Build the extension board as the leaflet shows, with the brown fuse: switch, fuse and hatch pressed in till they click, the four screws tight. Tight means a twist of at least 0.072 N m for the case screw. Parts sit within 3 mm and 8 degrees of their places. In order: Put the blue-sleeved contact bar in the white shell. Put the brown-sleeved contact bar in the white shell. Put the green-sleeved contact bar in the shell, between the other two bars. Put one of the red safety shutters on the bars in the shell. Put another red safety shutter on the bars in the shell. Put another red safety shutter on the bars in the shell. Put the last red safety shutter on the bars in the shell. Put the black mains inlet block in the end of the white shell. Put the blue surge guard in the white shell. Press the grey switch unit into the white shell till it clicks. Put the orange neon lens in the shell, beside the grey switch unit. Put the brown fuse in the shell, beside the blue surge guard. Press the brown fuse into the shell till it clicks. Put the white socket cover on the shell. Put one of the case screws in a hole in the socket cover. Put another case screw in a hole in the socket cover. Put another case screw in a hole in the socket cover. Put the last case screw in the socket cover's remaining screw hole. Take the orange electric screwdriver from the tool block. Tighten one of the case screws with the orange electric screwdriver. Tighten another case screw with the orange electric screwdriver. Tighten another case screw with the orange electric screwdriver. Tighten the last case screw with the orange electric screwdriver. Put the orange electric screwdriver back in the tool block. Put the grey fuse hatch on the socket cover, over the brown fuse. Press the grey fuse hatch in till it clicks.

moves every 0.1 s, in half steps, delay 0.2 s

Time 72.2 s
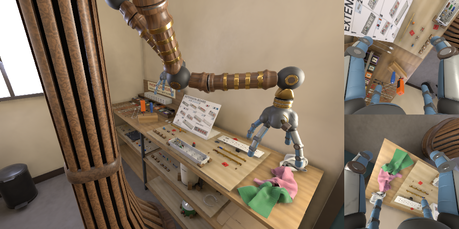C522 R602593389500600500462500592195t500390679i609500679m500609679r391500679e505528429 L490584590500600500538500408195t500610679i610500679m500390679r390500679e504520487

R497498499 L499498498
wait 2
R499500496
L497496499501502502500
L500496500
L500496500503502501500e493506498
L500496500503504503500e488510496
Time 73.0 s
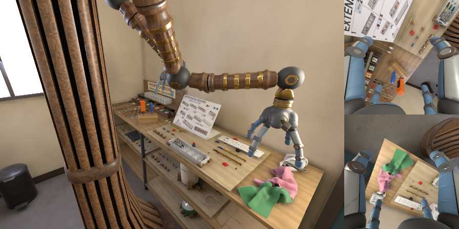C522 R602593389500600500462500592195t500390679i609500679m500609679r391500679e505528429 L490583590499600500538500407195t500610679i610500679m500390679r390500679e504520487

L501496502503504503500e489510498
L503496501503504503500e491508499
L503494501503506503500e491508499
L504494501503506503500
L505494502504506505500e485512499
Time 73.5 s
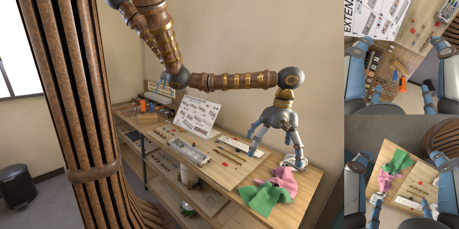C522 R602593389500600500462500592195t500390679i609500679m500609679r391500679e505528429 L490583591497600502535503406195t500610679i610500679m500390679r390500679e501523486

L505494502504508505500
L505494502504508505500e482514498
L507492502505508507500e480516497
L509494501505508507500e480516497
L508494499505510507500e478514497
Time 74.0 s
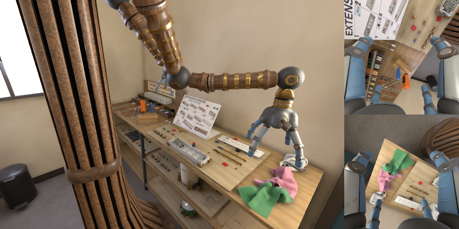C522 R602593389500600500462500592195t500390679i609500679m500609679r391500679e505528429 L492581593492600506528508404195t500610679i610500679m500390679r390500679e497526485

L510494498505510507500e477514496
L512494498505512509500e475516496
L514494497505512509500e473518497
L513496495507512508500e473518497
L514496493507512508500e471518496
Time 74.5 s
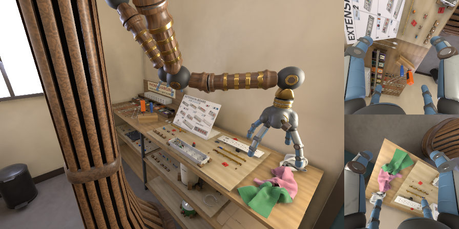C522 R602593389500600500462500592195t500390679i609500679m500609679r391500679e505528429 L495580593485598512518514403195t500610679i610500679m500390679r390500679e490531484

L516496492505514509500e470516498
L516498490505514509500e468516501
L517500487506516511500e466518500
L519500487508516510500e466518500
L518500485508516510500e465516502
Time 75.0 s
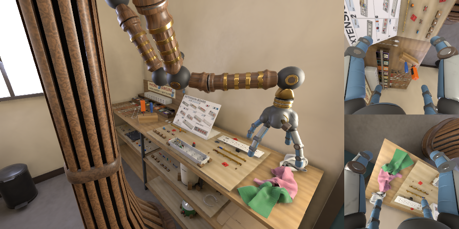C522 R602593389500600500462500592195t500390679i609500679m500609679r391500679e505528429 L500579592479596519504521402195t500610679i610500679m500390679r390500679e481536483

L519502482506516511500e463516505
L519502482508516510500e462514507
L519502482507516508500e462514507
L520502480507516506500e464512511
L519502482506512504500e469512514
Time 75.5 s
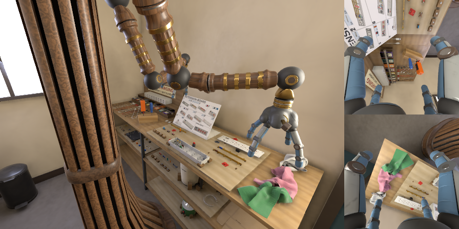C522 R602593389500600500462500592195t500390679i609500679m500609679r391500679e505528429 L505580589472591530487527405195t500610679i610500679m500390679r390500679e469541483

L515500488505510502500e476508515
L513498495504506499500e482504515
L513492500502502495500e489502517
L510490503502500493500e495502515
L507488506501498491500e497500514
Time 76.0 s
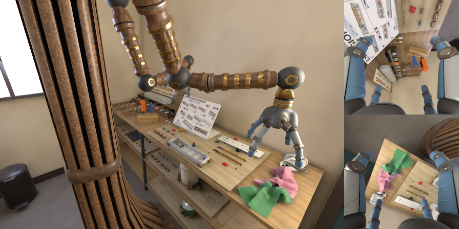C522 R602593389500600500462500592195t500390679i609500679m500609679r391500679e505528429 L510580586472588538475531408195t500610679i610500679m500390679r390500679e460544486

L505486509501498491500e498500513
L505486509500498489500e499500515
L505486509500496489500e499500515
L503486509501496491500e501498515
L503488509501498491500e498498513
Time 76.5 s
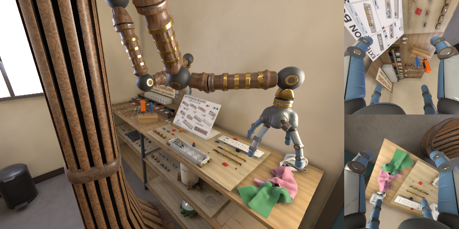C522 R602593389500600500462500592195t500390679i609500679m500609679r391500679e505528429 L513577588478590539479534408195t500610679i610500679m500390679r390500679e458545490

L505488509501498491500e497500514
L503486508501496491500e497500516
L503486508500496489500e497500514
L502488506500498489500e497498514
L502488506499498492500e497498514
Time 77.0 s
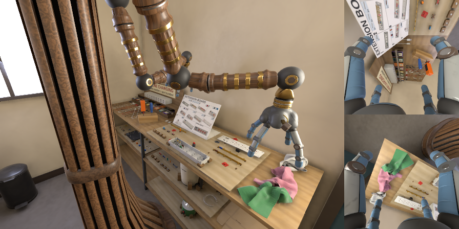C522 R602593389500600500462500592195t500390679i609500679m500609679r391500679e505528429 L515574591484591539485537408195t500610679i610500679m500390679r390500679e456545494

L501488504499496492500e497500514
L501488504501496491500e494500513
L501490502499498492500e492500514
L499490503499498492500e492500514
L498492501498498490500e491500512
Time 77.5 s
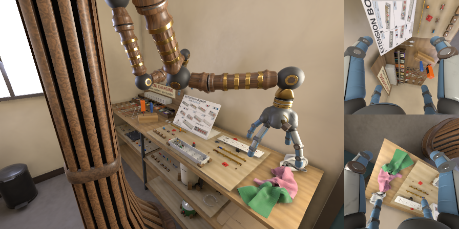C522 R602593389500600500462500592195t500390679i609500679m500609679r391500679e505528429 L516572593490592538491537408195t500610679i610500679m500390679r390500679e454545498

L499492498498498490500e491500512
L499492498497496492500e494500513
L499492498497496492500e494500513
L499492498497498492500e491500512
L498494494497498492500e490500508
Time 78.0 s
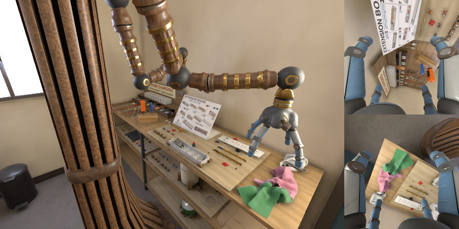C522 R602593389500600500462500592195t500390679i609500679m500609679r391500679e505528429 L517570593497593536497536407195t500610679i610500679m500390679r390500679e450545500

L499494492497498491500e490500508
L499494492497498491500e488500509
L497494492497498492500e491500510
L499496492495498493500e490500508
L498498490495498493500e490500508
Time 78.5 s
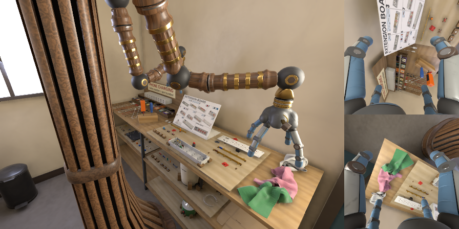C522 R602593389500600500462500592195t500390679i609500679m500609679r391500679e505528429 L518568593503594534502534406195t500610679i610500679m500390679r390500679e447545502

L498496488495498493500e489500506
L499496485495498493500e489500506
L499496485495498491500e489500506
L499498485495498491500e489502504
L498498484495498493500e489500506
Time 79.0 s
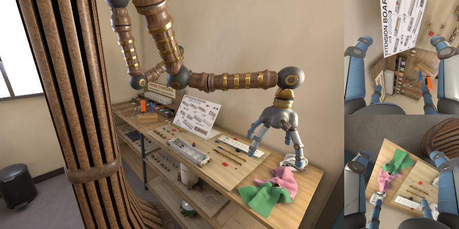C522 R602593389500600500462500592195t500390679i609500679m500609679r391500679e505528429 L518568590509595530506530405195t500610679i610500679m500390679r390500679e443546503

L498498484493498494500e489500506
L498498484493498494500e491500505
L499498481493498494500e491500503
L499498481493498492500e491500503
L499498481493498492500e491500503
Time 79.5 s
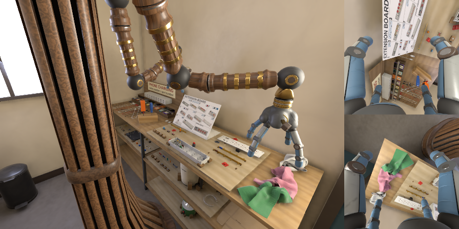C522 R602593389500600500462500592195t500390679i609500679m500609679r391500679e505528429 L518568586515596526510524404195t500610679i610500679m500390679r390500679e440546503

L501496478493498494500e491500503
L501496478493498494500e491500503
L501498478493498494500e492500501
L503498478493498492500e492500501
L503496478493498492500e491500503
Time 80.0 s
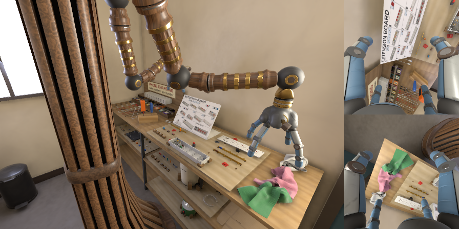C522 R602593389500600500462500592195t500390679i609500679m500609679r391500679e505528429 L519568581520596520513518402195t500610679i610500679m500390679r390500679e437547502

L503496478492500495500e491500505
L503494478492500495500e493500505
L505492479493500494500e490500508
L508492480495502493500e488498513
L511490483495504493500e486496520
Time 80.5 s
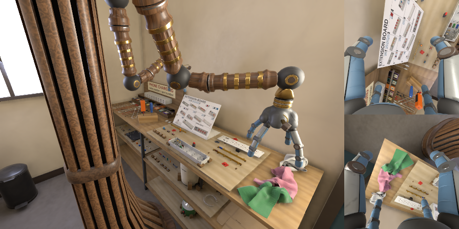C522 R602593389500600500462500592195t500390679i609500679m500609679r391500679e505528429 L520567576526596514515510402195t500610679i610500679m500390679r390500679e435547501

L512486487498506494500e482494532
L514484493501510496500e473492548
L514488497501514497500e468488558
L510492498502516499500e468484563
L506494500503516501500e467482561
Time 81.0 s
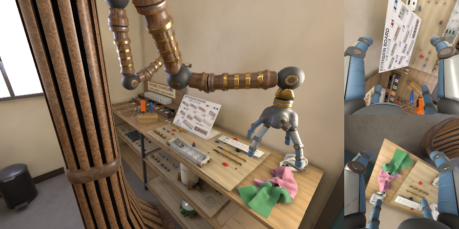C522 R602593389500600500462500592195t500390679i609500679m500609679r391500679e505528429 L524564572531594510511507401195t500610679i610500679m500390679r390500679e430546506

L502498499503514501500e468480558
L500500500503514501500e469480556
L496502499503514503500e471478553
L493504498504512505500e472476551
L490508497502512506500e473476548
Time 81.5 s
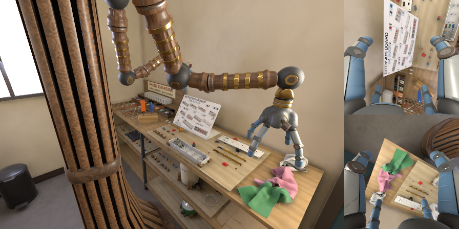C522 R602593389500600500462500592195t500390679i609500679m500609679r391500679e505528429 L526564573531595509497510401195t500610679i610500679m500390679r390500679e421542521

L489510498499512504500e475476548
L487510498499510504500e474476546
L482510498500510506500e475474543
L480512499500510506500e476474541
L480512499500508506500e478474538
